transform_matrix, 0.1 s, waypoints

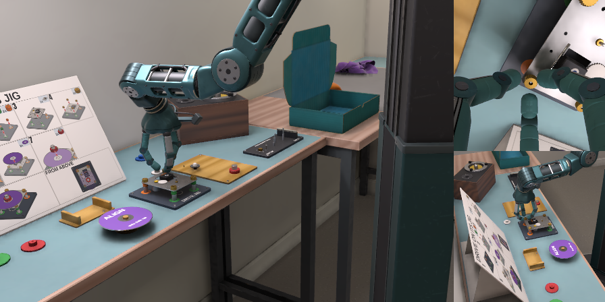R 442 -222 55, -1 1 -100, 53 85 0, 20, tips 0 -19 152, 16 9 152, -16 9 152. Base. Camera 177 1090 543, 8 -94 -32, -100 -7 -3
matrix: -0.850 0.527 -0.009 0.442 0.527 0.850 0.009 -0.222 0.012 0.003 -1.000 0.055; gripper: 0.020; thumb: 0.000 -0.019 0.152; index: 0.016 0.009 0.152; middle: -0.016 0.009 0.152
base: 0.000 0.000 0.000

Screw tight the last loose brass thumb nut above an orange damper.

matrix: -0.942 -0.336 -0.006 0.441 -0.336 0.942 0.012 -0.222 0.002 0.013 -1.000 0.055; gripper: 0.021; thumb: 0.000 -0.018 0.152; middle: -0.017 0.009 0.152
